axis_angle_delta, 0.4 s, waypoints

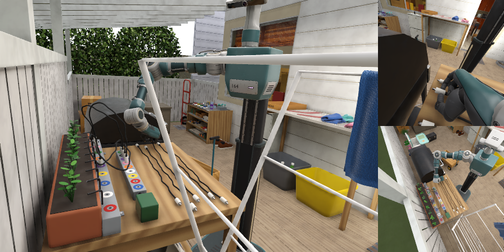R 271 -404 21, -19 -40 -90, -90 44 -1, 0, tips 18 37 105, 18 60 107, 6 44 65, -10 41 58, -21 41 53. Base. Camera 1053 484 421, -76 -61 -25, -64 77 6

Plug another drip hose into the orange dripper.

position: 2.7 3.1 6.2; rotation: 0.06 -0.76 -0.65 16.4; thumb: 0.0 0.4 -0.2; index: 0.1 -0.5 -0.2; middle: 0.0 0.1 -0.2; ring: 0.0 0.1 -0.1; little: 0.0 0.0 -0.1
base: 0.0 0.0 0.0
